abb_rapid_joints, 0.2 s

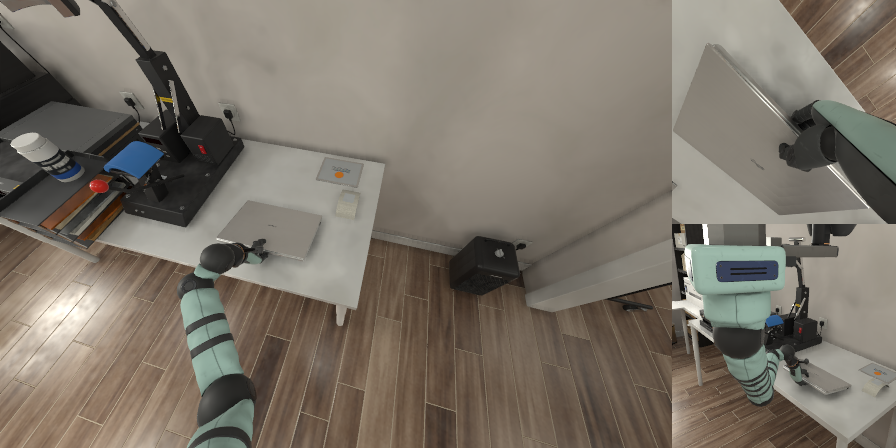R joints -59 29 74 56 -66 156, 469 438 77, 87 36 -34, -30 -17 -94, 14, tips 16 57 118, 24 86 125, 5 85 126, -14 85 121, -36 85 109. Torso joints 234. Base. Head 29 57. Camera 261 33 766, 47 26 -84, 48 -88 0
MoveAbsJ [-58.7,28.9,73.7,56.1,-65.6,156.1], vmax, fine, tool0;
g_MoveTo 13.8;
Set_thumb [16.4,57.0,118.2];
Set_index [24.1,86.3,125.4];
Set_middle [5.0,85.3,126.0];
Set_ring [-14.2,84.5,121.2];
Set_little [-36.1,85.3,109.2];
Set_torso [233.6];
Set_base [0.0,0.0,0.0];
Set_head [28.8,57.4];

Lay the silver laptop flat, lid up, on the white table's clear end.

MoveAbsJ [-58.1,29.8,72.9,56.3,-67.8,155.6], vmax, fine, tool0;
g_MoveTo 0.0;
Set_thumb [20.9,77.0,104.5];
Set_index [21.6,67.1,123.9];
Set_middle [5.0,74.9,123.9];
Set_ring [-13.7,78.8,120.8];
Set_little [-35.2,81.8,110.1];
Set_base [-0.1,0.2,0.0];
